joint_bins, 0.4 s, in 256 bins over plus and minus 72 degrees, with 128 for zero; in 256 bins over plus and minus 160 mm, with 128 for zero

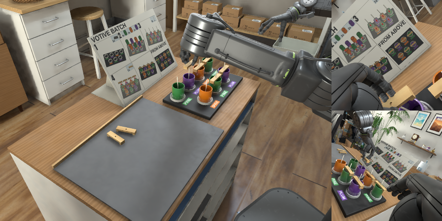R joints 82 72 -84 93 139 -52 -46, 520 -257 187, -3 44 -90, 59 73 34, 81, tips 13 -10 103, 18 89 104, 3 90 105, -11 90 102, -24 88 86. L joints 106 32 -114 95 63 -71 92, 606 149 144, 0 0 -100, -93 -37 0, 14, tips 12 -24 105, 20 -50 106, 5 -51 105, -8 -35 47, -18 -35 43. Torso joints 634. Base. Camera -129 807 662, 63 -46 -62, -59 -81 1

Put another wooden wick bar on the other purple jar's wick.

128 128 128 128 128 128 128 255 128 128 128 128 128 128 128 128 128 128 128 128 128 128 128 127 125 120 127 125 134 136 1 128 128 128 128 128 128 128 128 128 128 128 128 128 128 128 128 128 128 128
